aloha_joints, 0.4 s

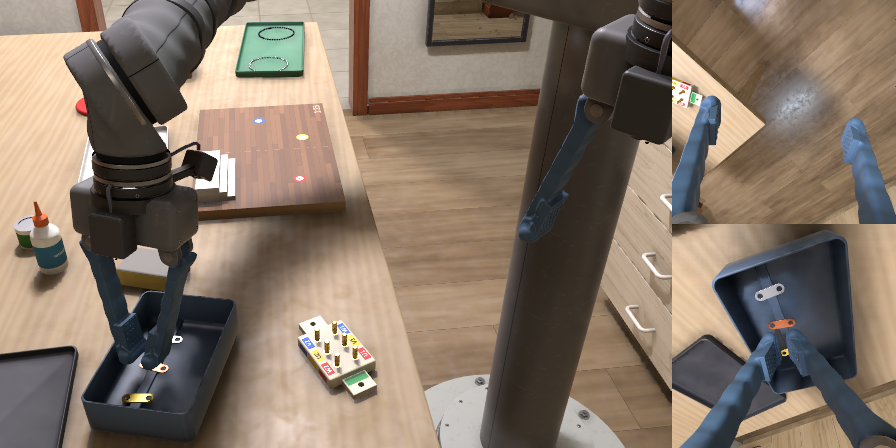R joints 74 11 -76 53 96 -92 40, 710 -61 861, 18 10 -98, -48 88 0, 7. L joints 90 54 -81 109 135 -123 98, 495 266 1025, 0 0 -100, 0 100 0, 124. Camera 907 399 1327, -57 -59 -57, -71 70 0
[1.572, 0.936, -1.407, 1.894, 2.365, -2.141, 1.705, 1.00, 1.289, 0.185, -1.327, 0.924, 1.672, -1.610, 0.698, 0.06]

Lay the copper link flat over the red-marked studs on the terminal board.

[1.572, 0.936, -1.407, 1.894, 2.365, -2.141, 1.705, 1.00, 1.263, 0.175, -1.328, 0.897, 1.641, -1.571, 0.668, 0.07]
